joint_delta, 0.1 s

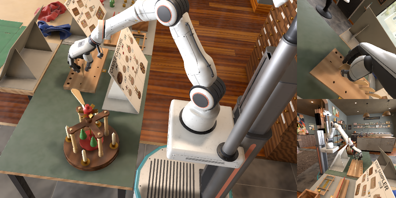R joints 30 33 98 41 25 -88, 673 -281 86, 0 -14 -99, 99 14 -2, 23, tips 22 44 177, 33 89 178, 9 89 178, -14 57 94, -30 56 85. Torso joints 522. Base. Camera 286 770 1059, 1 -68 -74, -99 -10 9

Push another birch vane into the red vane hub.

R500500500501499499495t499505500i498497500m499496499r500500500l500500499 B500500500
